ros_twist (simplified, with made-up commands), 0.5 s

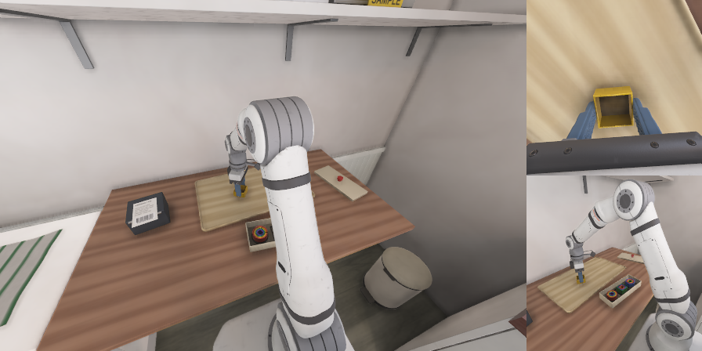R 577 19 31, 0 0 -100, -86 52 0, 49. Base. Camera 5 121 560, 74 -27 -62, -34 -94 0

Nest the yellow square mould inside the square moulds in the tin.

twist: {linear: {x: -0.020, y: -0.007, z: 0.087}, angular: {x: 0.00, y: 0.00, z: 0.03}}
gripper: {position: 0.047}
cmd_vel: {linear: {x: 0.000, y: 0.000}, angular: {z: 0.000}}
